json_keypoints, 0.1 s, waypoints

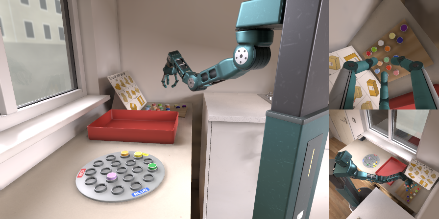R 759 -112 1009, 32 -14 -94, -86 37 -35, 37, tips 0 -27 152, 23 14 152, -23 14 153. Base. Camera -394 735 1239, 79 -55 -27, -58 -82 -1
{"arm": {"points": [720.6, -95.4, 1121.2, 783.5, -122.6, 1018.6, 734.2, -101.3, 998.7], "thumb": [0.0, -26.7, 152.5], "index": [23.5, 13.5, 152.5], "middle": [-23.4, 13.5, 152.5]}, "base": [0.0, 0.0, 0.000]}

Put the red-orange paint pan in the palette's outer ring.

{"arm": {"points": [768.4, -165.4, 1126.8, 838.3, -199.5, 1031.0, 791.9, -177.2, 1006.3], "thumb": [0.0, -26.5, 152.4], "index": [23.0, 13.6, 152.4], "middle": [-23.3, 13.3, 152.4]}}
